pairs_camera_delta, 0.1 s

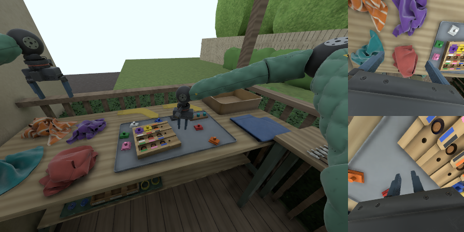R 50 67 702, -1 85 53, -99 -10 14, 27. L -552 -96 544, 0 85 53, 99 -8 13, 110. Camera 1315, 0 -85 -53

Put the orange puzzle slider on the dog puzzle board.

R: position x=+52 y=+5 z=-9 rotation rx=-0.1 ry=+6.7 rz=+3.5 | L: position x=+0 y=+0 z=+0 rotation rx=+0.0 ry=+0.0 rz=+0.1
